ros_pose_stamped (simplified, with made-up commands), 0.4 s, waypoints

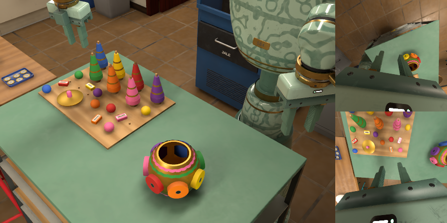R 579 -345 1191, -9 -2 -100, -28 96 0, 36. L 502 296 1210, 1 0 -100, 81 -59 1, 40. Base. Camera 1050 468 1700, -54 -53 -65, -69 72 -2
right_pose: {position: {x: 0.5790, y: -0.3446, z: 1.1910}, orientation: {x: 0.143, y: -0.989, z: 0.005, w: 0.044}}
right_gripper: {position: 0.0356}
left_pose: {position: {x: 0.5020, y: 0.2960, z: 1.2101}, orientation: {x: 0.891, y: 0.454, z: 0.002, w: 0.002}}
left_gripper: {position: 0.0396}
base: {forward: 0.0000, left: 0.0000, turn_left: 0.000}

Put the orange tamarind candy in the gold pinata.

right_pose: {position: {x: 0.5796, y: -0.3450, z: 1.0952}, orientation: {x: 0.143, y: -0.989, z: 0.005, w: 0.044}}
left_pose: {position: {x: 0.5016, y: 0.2958, z: 1.1142}, orientation: {x: 0.891, y: 0.454, z: 0.002, w: 0.002}}
base: {forward: 0.0002, left: 0.0000, turn_left: 0.000}
